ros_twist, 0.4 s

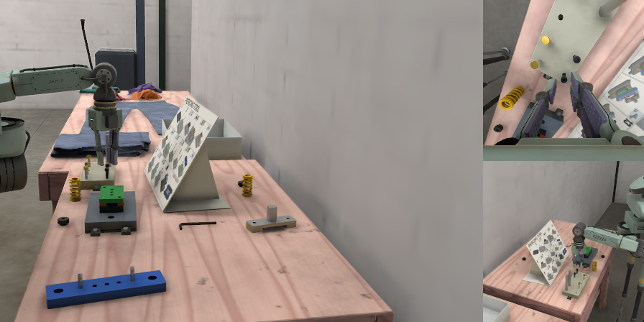R 572 228 89, 0 0 -100, 99 12 0, 25. Base. Camera -3 -1259 497, 56 79 -25, 82 -58 4

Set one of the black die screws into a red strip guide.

twist: {linear: {x: 0.000, y: 0.000, z: -0.004}, angular: {x: 0.00, y: 0.00, z: 0.00}}
gripper: {position: 0.025}
cmd_vel: {linear: {x: 0.000, y: 0.000}, angular: {z: 0.000}}
